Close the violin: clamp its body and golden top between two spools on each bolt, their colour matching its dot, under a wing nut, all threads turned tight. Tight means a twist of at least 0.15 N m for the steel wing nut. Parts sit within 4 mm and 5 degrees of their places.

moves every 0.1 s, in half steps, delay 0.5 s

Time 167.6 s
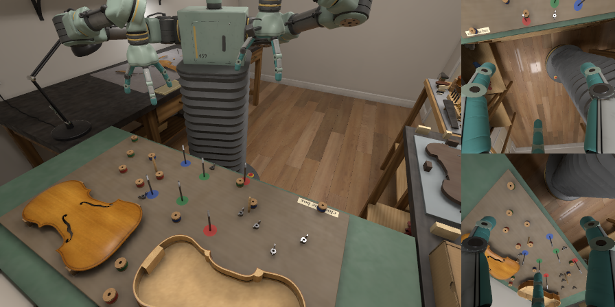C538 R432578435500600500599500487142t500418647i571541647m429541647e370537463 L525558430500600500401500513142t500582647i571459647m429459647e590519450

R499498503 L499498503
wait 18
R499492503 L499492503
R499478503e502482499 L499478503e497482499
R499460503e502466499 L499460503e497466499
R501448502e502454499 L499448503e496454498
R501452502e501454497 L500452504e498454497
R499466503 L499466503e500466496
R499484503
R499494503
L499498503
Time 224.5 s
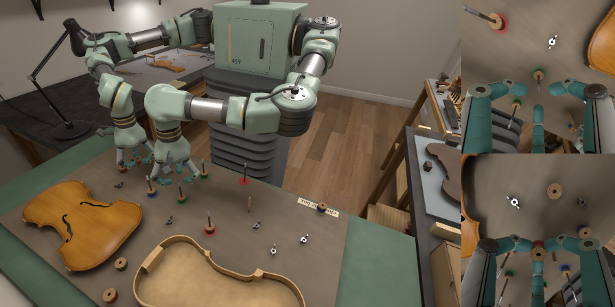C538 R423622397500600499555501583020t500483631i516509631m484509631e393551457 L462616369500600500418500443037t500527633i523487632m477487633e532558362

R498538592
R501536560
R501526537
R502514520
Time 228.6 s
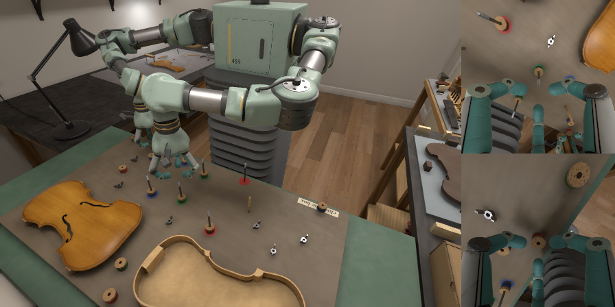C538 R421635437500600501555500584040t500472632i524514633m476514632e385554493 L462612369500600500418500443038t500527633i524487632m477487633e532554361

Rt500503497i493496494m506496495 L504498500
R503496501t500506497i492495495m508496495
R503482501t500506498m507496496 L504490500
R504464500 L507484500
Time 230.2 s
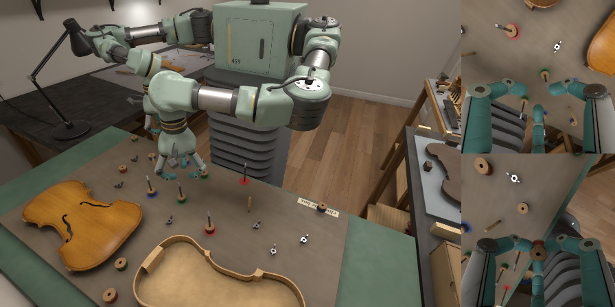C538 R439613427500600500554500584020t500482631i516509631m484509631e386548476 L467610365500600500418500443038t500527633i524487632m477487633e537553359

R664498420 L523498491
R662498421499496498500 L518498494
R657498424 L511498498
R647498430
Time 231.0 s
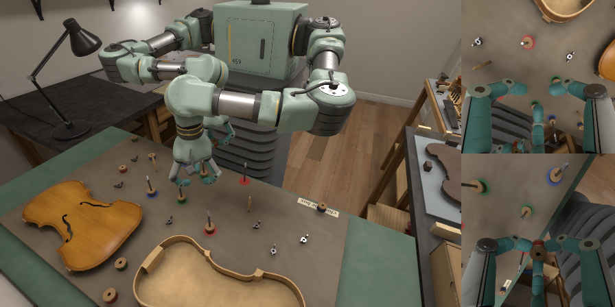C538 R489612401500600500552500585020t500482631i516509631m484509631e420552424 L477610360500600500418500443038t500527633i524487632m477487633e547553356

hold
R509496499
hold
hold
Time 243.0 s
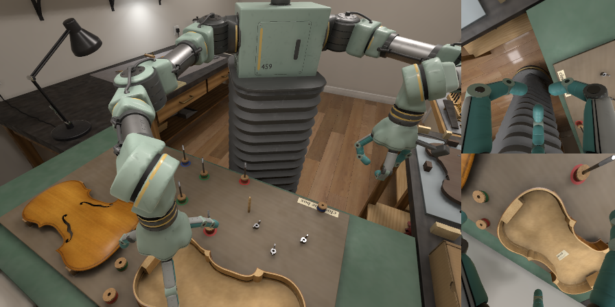C538 R470615308500600500596501473142t500391627i595555629m405555629e449552375 L596604364500600500463500407038t500527633i524487632m477487633e656549401

R498528504t500512510i489493509m511493509
R496542505t500507505i491495506m506496504
R496552505t500504503i497499502m504498503
R498554504t500501500i496498502m503498502
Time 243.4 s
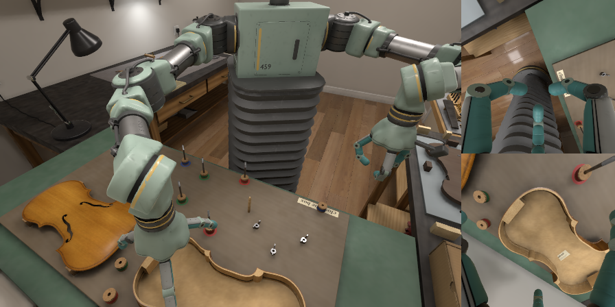C538 R469615308500600500596500473142t500391627i595555629m405555629e448553375 L595604363500600500463500407038t500527633i524487632m477487633e655549400

R499546503t500504502i493496504m507496504
R500534504t500505504i496497504m505497504
Rt500510507i492495507m509495507
Rt500509507i493496506m507496506
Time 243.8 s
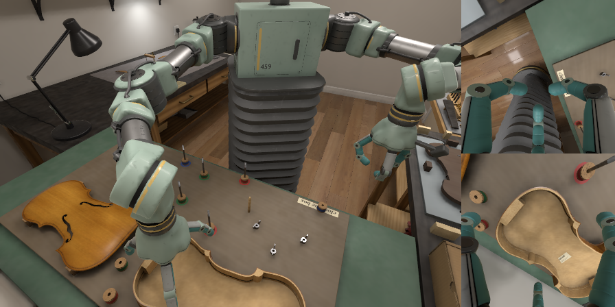C538 R469619308500600500596500473142t500403637i585549637m415549637e449555376 L596604363500600500463500407038t500527633i524487632m477487633e655549400

Rt500510505i489494505m509495505
Rt500509503i491495503m500500499
Rt500502500i492495504m508496504
Rt500511504i479488508m523487508
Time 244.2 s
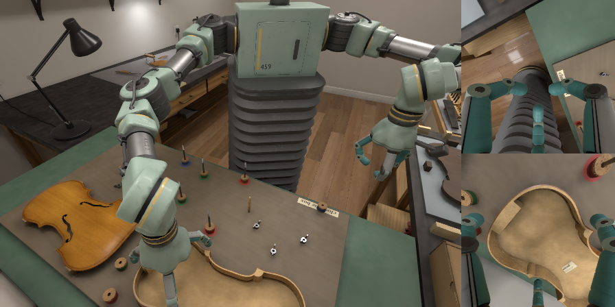C538 R469627308500600500596500473142t500406639i579546640m421546640e451559376 L596604363500600500463500407038t500527633i524487632m477487633e655549400

Rt500521505i465479508m539478509
Rt500526506i460477507m541478508
R499492503i460479507
R499484503
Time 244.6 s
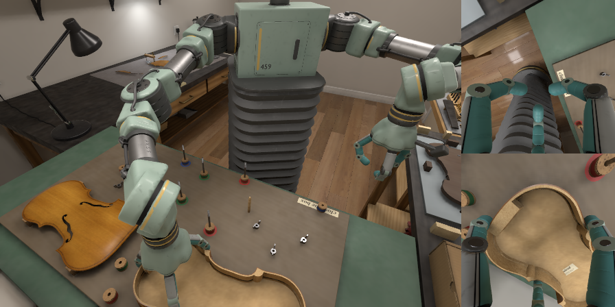C538 R469628308500600500596500473142t500415645i574543644m425543644e451560376 L596604363500600500463500407038t500527633i524487632m477487633e655549400

R499464503
R500444504
R500424504
R500410504
R500410504
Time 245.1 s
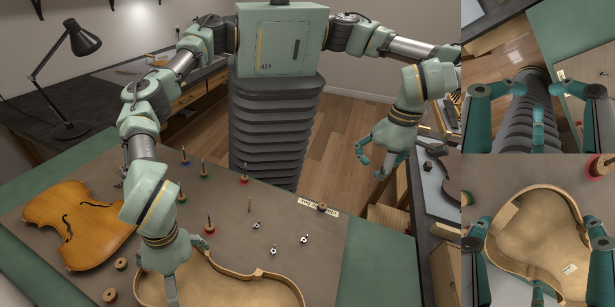C538 R469628308500600500596500473142t500416645i572541646m427541645e451560376 L596604363500600500463500407038t500527633i524487632m477487633e655549400

R500418504499500498500
R502436511
R498456520
R494474536t500526506i461481507
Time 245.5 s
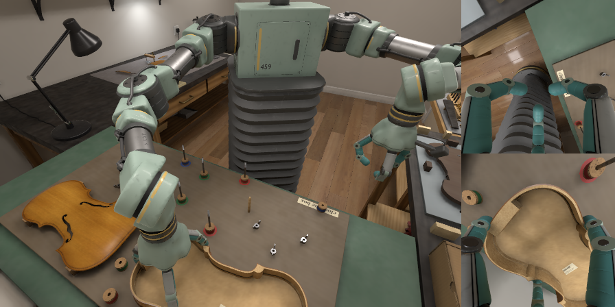C538 R469621308499600500596501473142t500416645i572541646m427541645e449556376 L596604363500600500463500407038t500527633i524487632m477487633e655549400

R487486556497500499500
R483492582
R478496604496500500500
R474498622
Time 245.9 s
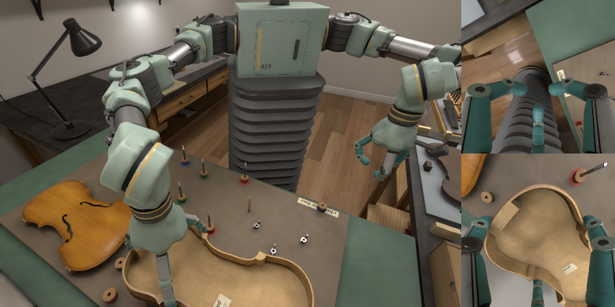C538 R469609308500600500596500473142t500416645i572541646m427541645e447549376 L596604363500600500463500407038t500527633i524487632m477487633e655549400

R473498632496500500500
R472498637
R472500642498500501500
R470498643498500501500
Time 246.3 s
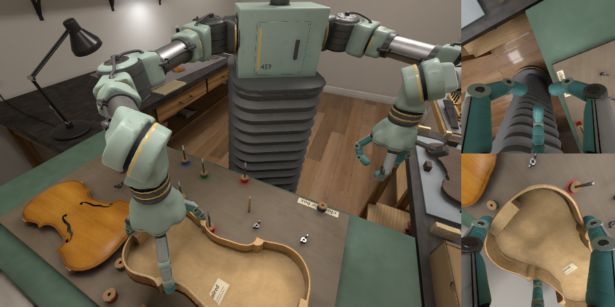C538 R468606315499600499596501473142t500416645i572541646m427541645e438548380 L596604363500600500463500407038t500527633i524487632m477487633e655549400

R470500643498500501500
R470498643496500500500
R472498642
R472498642496500500500
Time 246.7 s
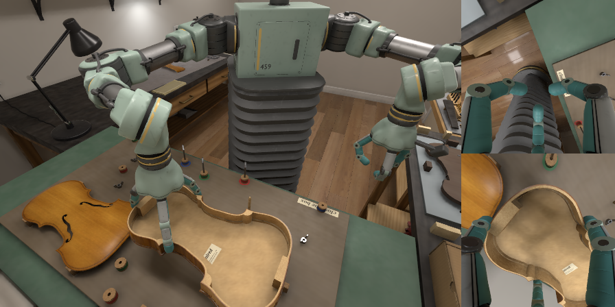C538 R463606334498600497596501472142t500416645i572541646m427541645e422550393 L595604363500600500463500407038t500527633i524487632m477487633e655549400

R473500639
R476498628498500501500
R478498615498500501500
R482498592
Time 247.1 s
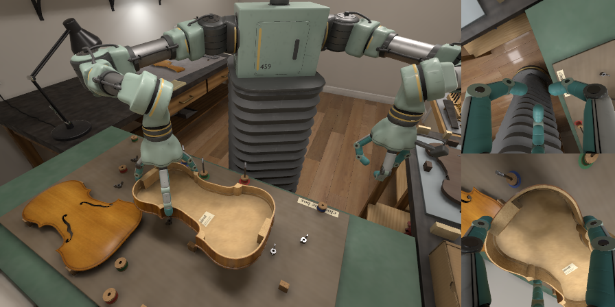C538 R459607356497600495596501472142t500416645i572541646m427541645e409550407 L595604363500600500463500407038t500527633i524487632m477487633e655549400

R486498571
R492498546
R497496530
hold
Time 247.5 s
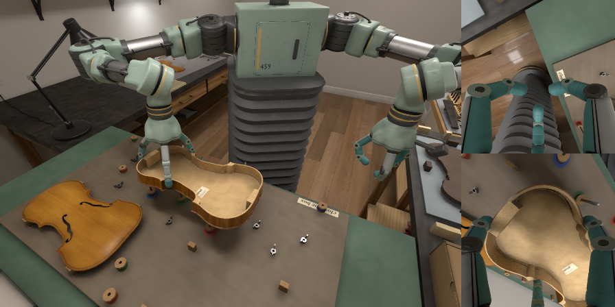C538 R454607377496600493596502472142t500416645i572541646m427541645e400548424 L595604363500600500463500407038t500527633i524487632m477487633e655549400

hold
hold
Rt499527506i462481507m540480507
hold
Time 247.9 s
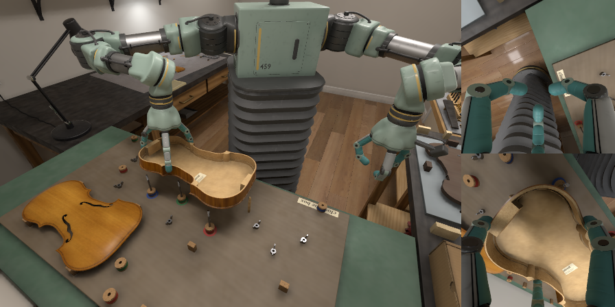C538 R451607390496600492596502472142t500416645i572541646m427541645e396545434 L595604363500600500463500407038t500527633i524487632m477487633e655549400

hold
hold
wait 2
R503496501
hold
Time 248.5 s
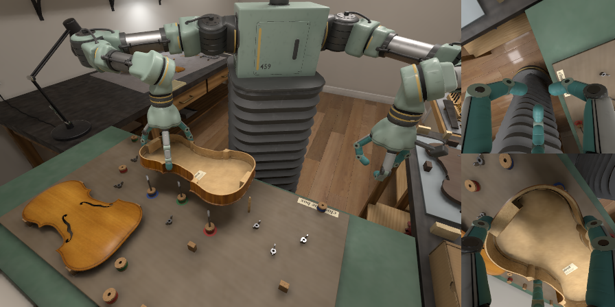C538 R451607391496600493596502472142t500417645i572541646m427541645e396545436 L595604363500600500463500407038t500527633i524487632m477487633e655549400

hold
R503496501
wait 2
R501498502
R499498503499500498500t499527506i462482507
R498502504
R498506504
R500510504
R502510503
R501512502
R502510503
R504508507
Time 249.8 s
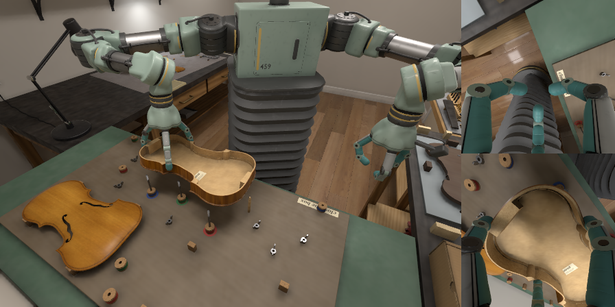C538 R451608391496600493596502472142t500417645i572541646m427541645e396545436 L595604363500600500463500407038t500527633i524487632m477487633e655549400

R506502510501500497500
R505502509504500495500
R502502503506500494500
R500504500510500494500
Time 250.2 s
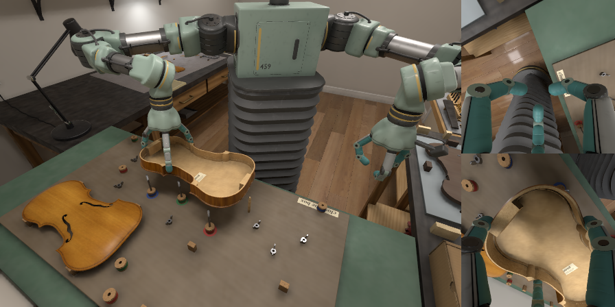C538 R451610391496600493596502472142t500417645i572541646m427541645e396545436 L595604363500600500463500407038t500527633i524487632m477487633e655549400

R502504499510500494500
R502504499510500494500t499527506i463482507
R501506502t499527506
R501508502t499527506
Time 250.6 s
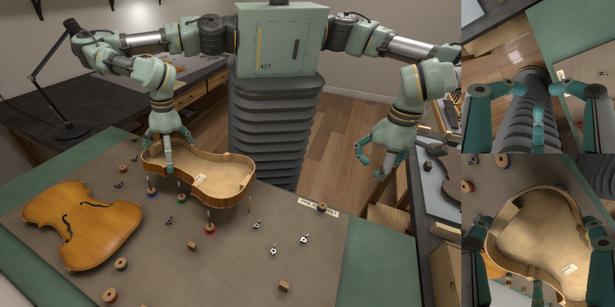C538 R451611392497600493596501472142t500417645i572541646m426541645e396546436 L595604363500600500463500407038t500527633i524487632m477487633e655549400

R500510500t499527506
R500512500t499527506
R501512502t499527506m540481507
R501512502t499527506
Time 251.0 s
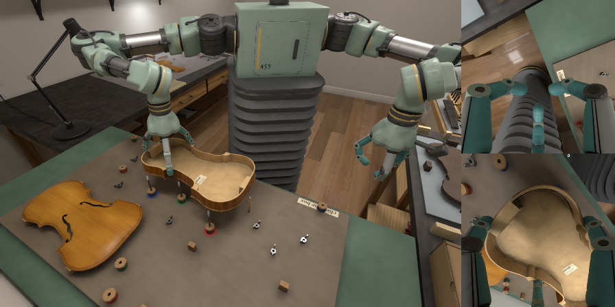C538 R451613392500600499596500472142t500417645i572542646m426541645e396546435 L595604363500600500463500407038t500527633i524487632m477487633e655549400

R501512502t499527506
R501512502t499527506
R503512501t498527506m540480507
R503510501t498527506
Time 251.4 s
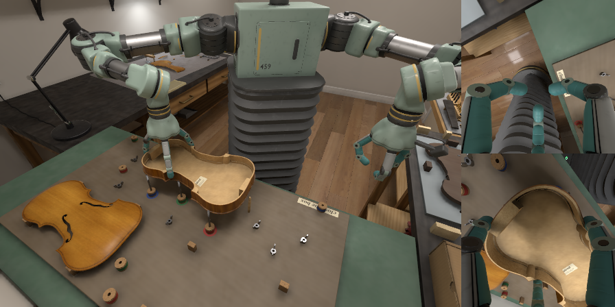C538 R451615391501600501596500472142t500417645i572542646m427541645e396547435 L595604363500600500463500407038t500527633i524487632m477487633e655549400

R503510501t498527506
R501512502t498527506
R501512502t498527506i463483507
R502512503t498527506
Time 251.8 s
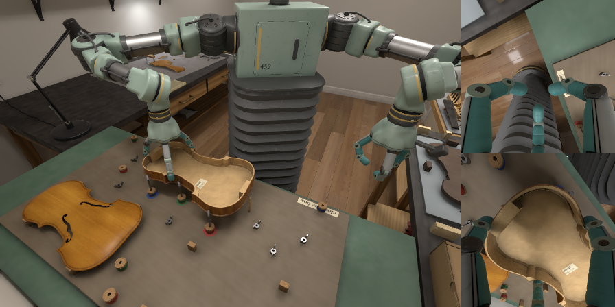C538 R451617391500600501596500472142t500417645i572542645m427542645e396548435 L595604363500600500463500407038t500527633i524487632m477487633e655549400

R502512503t498527506
R502512503t498527506
R501512502t498527506
R501512502t498527506
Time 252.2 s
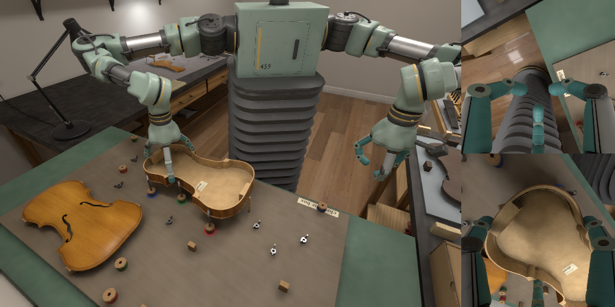C538 R451619391501600500596500472142t500417645i572542645m427542645e397548434 L595604363500600500463500407038t500527633i524487632m477487633e655549400

R501512502t498527506
R501512502t498527506
R501512502t498527506
R501512502t498528506
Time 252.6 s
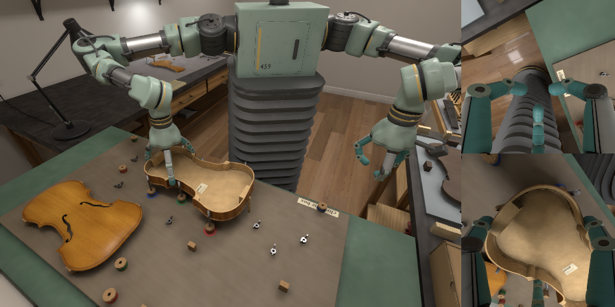C538 R451622391500600500596500472142t500417645i572542645m427542645e397549434 L595604363500600500463500407038t500527633i524487632m477487633e655549400

R501512502t498528506
R502512503t498527506
R502512503t498527506
R502508503t498527506m540480507
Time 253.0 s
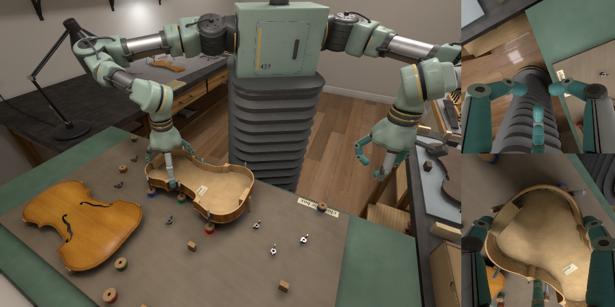C538 R451625391500600501596500472142t500417645i572542645m427542645e397550434 L595604363500600500463500407038t500527633i524487632m477487633e655549400

Rt498527506
Rt498527506
Rt498527506
Rt498527506
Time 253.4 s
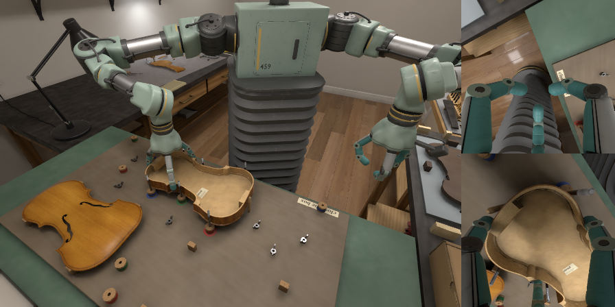C538 R451627391500600500596500472142t500417645i572542645m427542645e397551434 L595604363500600500463500407038t500527633i524487632m477487633e655549400

Rt498527506
Rt498526506i465484507m538481507
R501498502t499512504i484492506m518491506
Rt500499500i500500501m500500501
R501494502t500498500i501501499m499501499
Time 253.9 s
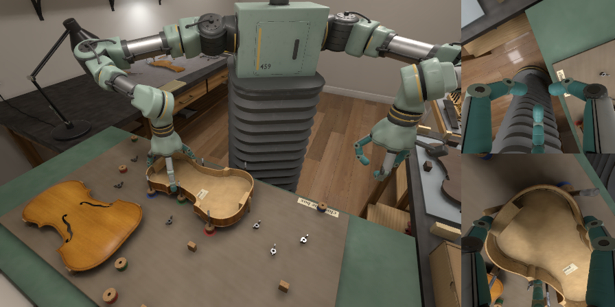C538 R451629391500600500596500472142t500416645i573542645m426542645e397552433 L595604363500600500463500407038t500527633i524487632m477487633e655549400

R501484502t500498500i501501499m498501499
R497470499500500500500t500497499i502501498m498501498
R491452496t500490494i507504494m493504494
R473448486500502500500t500490493i509505493m492505493
R452454473500504500500t500493495i506503496m495503496
R425468459500506500500t500498498
R403482446500508500500t500504502m499501499
R384490436502512503500t500507505i495498504m503499503
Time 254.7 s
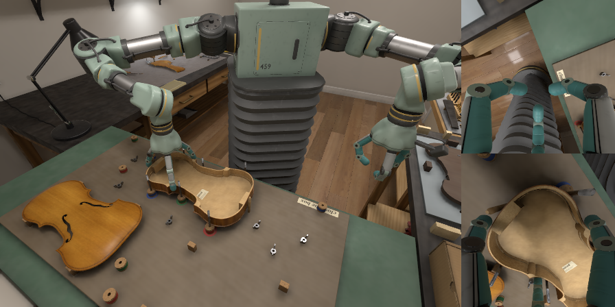C538 R451626391501600500596499472142t500413644i576543644m424544643e397551434 L595604363500600500463500407038t500527633i524487632m477487633e655549400

R372494429504514511500t500506504i494497504
R367496425507516517500m503498503
R366496423509516523500t500500499i498499501m501499501
R366498423510516524500t500503501i494497503m505497503e519512438
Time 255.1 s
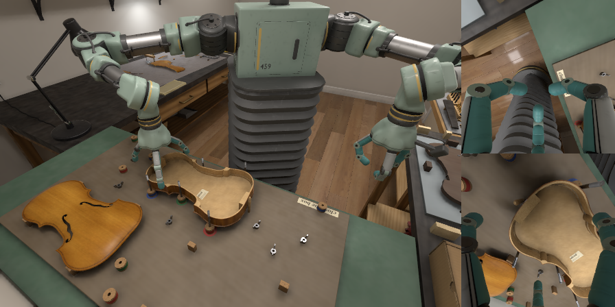C538 R443620386501600500595499470142t500404638i583547639m418547638e396547437 L595604363500600500463500407038t500527633i524487632m477487633e655549400

R365496424508514525500t500498499i500501500m502499501e524516430
R370496426508514525500t500502501i495497502m507496503e528514425
R379496432507512524500t500507503i490494504m511493505
R397496443508508521500t500501501i499499501m502499501
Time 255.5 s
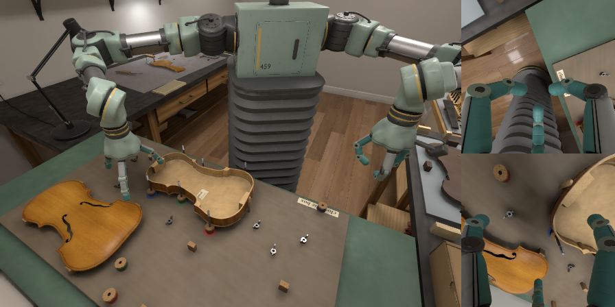C538 R423619375496600503593505463142t500411642i578545642m420546641e396546437 L595604363500600500463500407038t500527633i524487632m477487633e655549400

R418496455506506518500t500504502i497498502m504498503
R444496468504504514500t500496499i507504497m494504498
R466496481t500497499m495503498
R482496490
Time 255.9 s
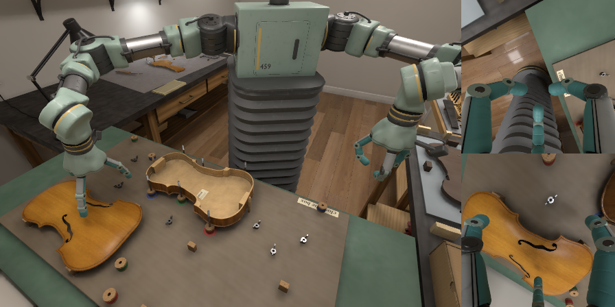C538 R401619363484598509588518456142t500411642i574543644m425543643e399549428 L595604363500600500463500407038t500527633i524487632m477487633e655549400

R491496496
hold
hold
hold
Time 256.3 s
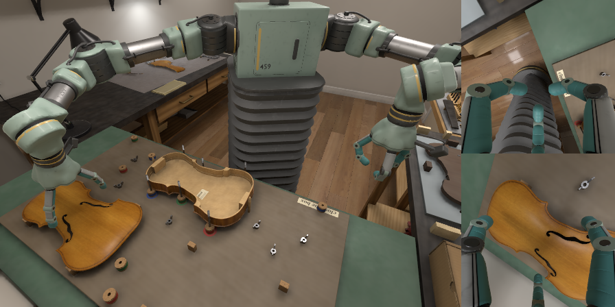C538 R388619356477596514585527454142t500414644i573542645m427542645e403550419 L595604363500600500463500407038t500527633i524487632m477487633e655549400

hold
R504504502
R502512503
R501528502
R501540502500502500500
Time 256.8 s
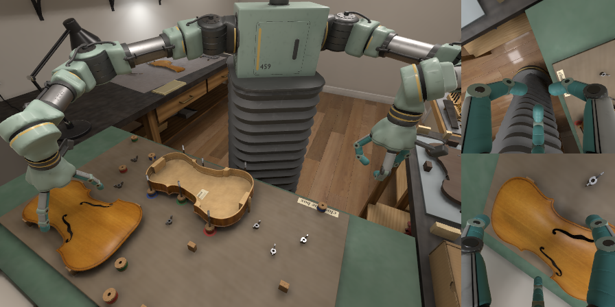C538 R386619355475596514584528454142t500411643i576544643m423544643e404551417 L595604363500600500463500407038t500527633i524487632m477487633e655549400

R501550502
R501552502
R502544503
R502532503t500508504i497498502m505497503
R502518503t500515504i491494504m511493504
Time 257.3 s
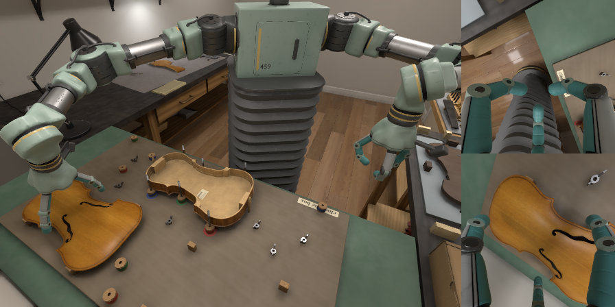C538 R386622355475596514584528454142t500411643i576544643m423544643e404551417 L595604363500600500463500407038t500527633i524487632m477487633e655549400

Ri491495503m511493503
Ri492495502m509495501
Rt500501500i495498501m500500501
Ri499500501
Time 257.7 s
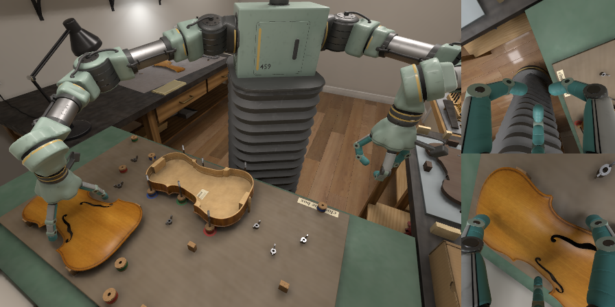C538 R386630355475596514584528453142t500411643i576544643m423544643e406555415 L595604363500600500463500407038t500527633i524487632m477487633e655549400

Rt500502500m499501501
Rt500509500
Rt500510499m501501500
Rt500508499
Rt500501500i497499501m502500501
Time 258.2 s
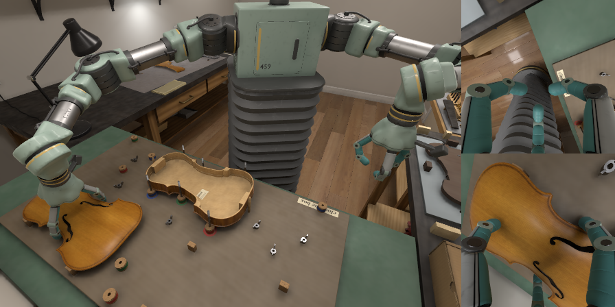C538 R386632355475596514584528453139t500425647i568539646m431539646e406557415 L595604363500600500463500407038t500527633i524487632m477487633e655549400

Rt500495501i492496502m507496502
Rt500499502i487493504m513493504
Rt500504502i484492504m516492504
Ri485493504m515493504
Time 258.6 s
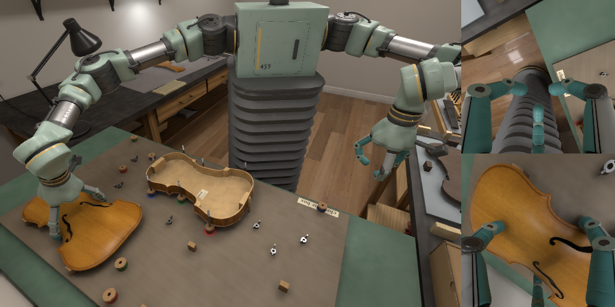C538 R386632355475596514584528453135t500434647i569539646m430540646e406557415 L595604363500600500463500407038t500527633i524487632m477487633e655549400

hold
hold
R503490501
R503480501
R501462502
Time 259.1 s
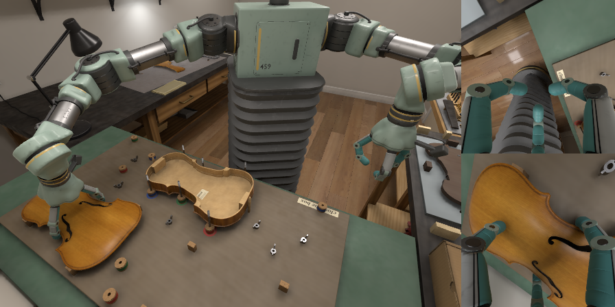C538 R386632355475596514584528453129t500434648i567535647m433535647e406557415 L595604363500600500463500407038t500527633i524487632m477487633e655549400

R502444503
R502426503
R504414502
R502412503
R502420503
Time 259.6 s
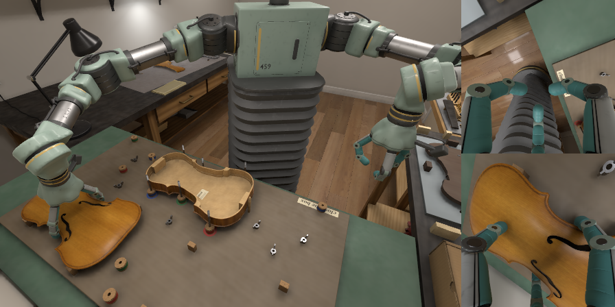C538 R386632355475596514584529453126t500436649i566533648m433534648e406556415 L595604363500600500463500407038t500527633i524487632m477487633e655549400

R508436505
R517454509
R534472515
R554486521499500503500
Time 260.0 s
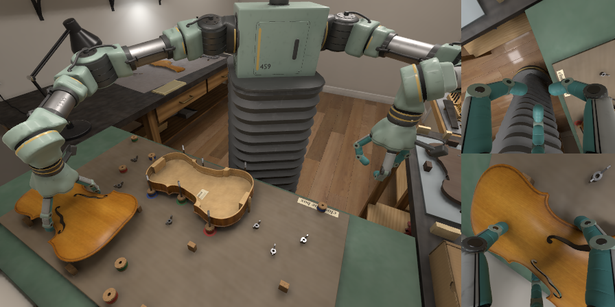C538 R386622355475596514584528453125t500437649i566533648m433534648e404552416 L595604363500600500463500407038t500527633i524487632m477487633e655549400

R577494529
R599498537497500502500
R616498543
R626498549496500500500
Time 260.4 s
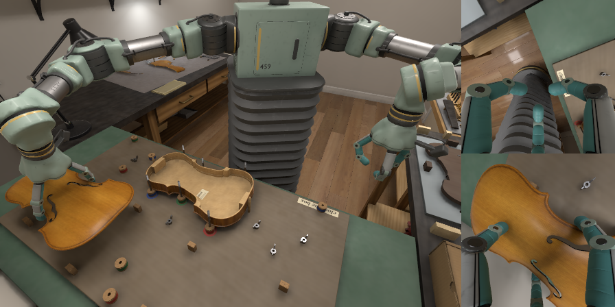C538 R386612355475596514584528453125t500437649i566533648m433534648e403548418 L595604363500600500463500407038t500527633i524487632m477487633e655549400

R632498550
R634500551497500502500
R634500551
R636500550497500502500
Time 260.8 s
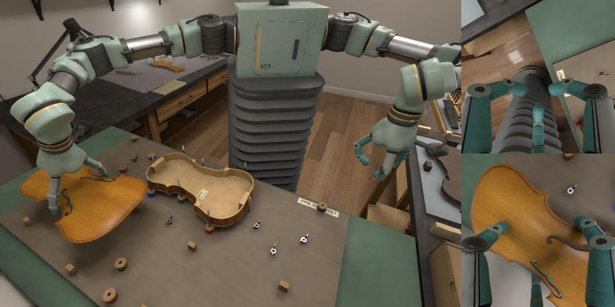C538 R396611358474596513583529453125t500437649i566533648m432533648e402547421 L595604363500600500463500407038t500527633i524487632m477487633e655549400

R636498550
R637500551496500500500e532512444
R634500551
R632500550e547508426
